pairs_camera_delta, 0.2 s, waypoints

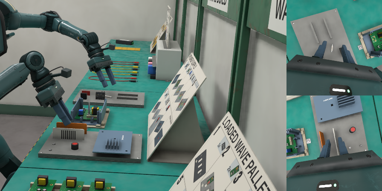R -240 76 1266, 48 85 23, -1 27 -96, 25. L -148 -54 1741, 41 91 -5, -55 20 -81, 48. Base. Camera 508, 5 -96 -27

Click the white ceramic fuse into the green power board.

R: position x=+0 y=+0 z=+0 | L: position x=-2 y=+19 z=+5 rotation rx=-1.1 ry=-3.1 rz=-2.3 grip=-24 | base forward=+0 left=+0 turn_left=+0.0
